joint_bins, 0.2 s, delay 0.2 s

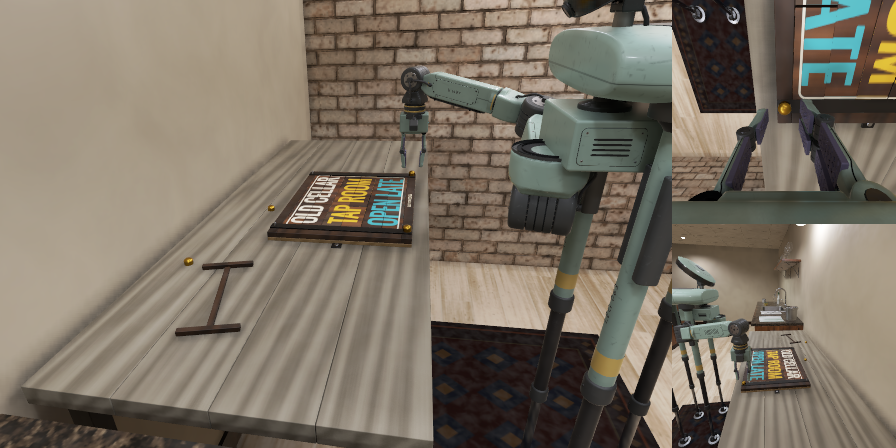R joints 105 103 -80 79 -79 102 -113, 480 -518 76, 0 0 -100, 100 0 0, 40. Torso joints 587. Base. Camera 451 808 479, 19 -89 -42, -98 -19 -4

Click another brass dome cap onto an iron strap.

127 128 128 127 128 128 128 85 128 129 128 128
